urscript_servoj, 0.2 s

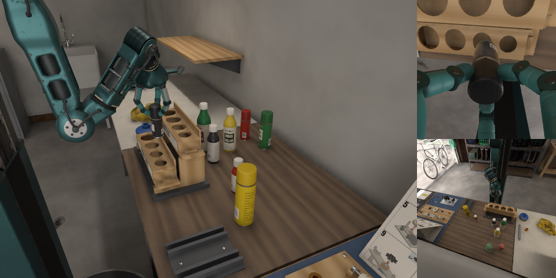R joints -5 -1 142 46 -111 146, 327 115 276, 1 13 -99, -35 -93 -12, 31, tips 0 -25 151, 20 11 152, -21 12 151. Torso joints 841. Base. Camera 264 -741 619, 24 85 -47, 96 -28 -1
servoj([-0.0865, -0.0105, 2.4787, 0.8034, -1.9286, 2.5402])
rq_move(201)
set_thumb([0.000, -0.025, 0.151])
set_index([0.020, 0.011, 0.152])
set_middle([-0.021, 0.012, 0.151])
set_torso([0.841])
set_base([0.000, 0.000, 0.0000])

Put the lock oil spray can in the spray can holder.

servoj([-0.0777, -0.0752, 2.4218, 0.6897, -1.9135, 2.4186])
rq_move(227)
set_thumb([0.000, -0.007, 0.142])
set_index([-0.007, -0.004, 0.135])
set_middle([0.006, -0.005, 0.135])
